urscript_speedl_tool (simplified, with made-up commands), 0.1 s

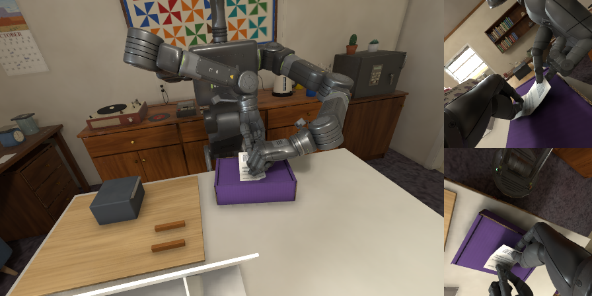R 57 352 573, -2 62 -78, 18 77 61, 0, tips 15 39 124, 17 50 125, 6 45 63, -10 43 56, -22 42 51. L 56 369 492, -50 86 -1, 86 50 2, 0, tips 14 -44 122, 19 -52 126, 7 -44 70, -9 -41 63, -21 -40 57. Base. Camera 458, -5 49 87, 99 10 0

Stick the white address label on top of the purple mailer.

right: speedl(in_tool([0.000, 0.000, 0.000, 0.00, 0.00, 0.00]), a=5)
right: rq_move(255)
right: set_thumb([0.000, 0.000, 0.000])
right: set_index([0.000, 0.000, 0.000])
right: set_middle([0.000, 0.000, 0.000])
right: set_ring([0.000, 0.000, 0.000])
right: set_little([0.000, 0.000, 0.000])
left: speedl(in_tool([0.000, 0.000, 0.000, 0.00, 0.00, 0.00]), a=5)
left: rq_move(255)
left: set_thumb([0.000, 0.000, 0.000])
left: set_index([0.005, -0.001, 0.011])
left: set_middle([0.000, -0.006, -0.019])
left: set_ring([-0.010, -0.005, -0.018])
left: set_little([-0.004, 0.002, -0.016])
set_base([0.000, 0.000, 0.00])
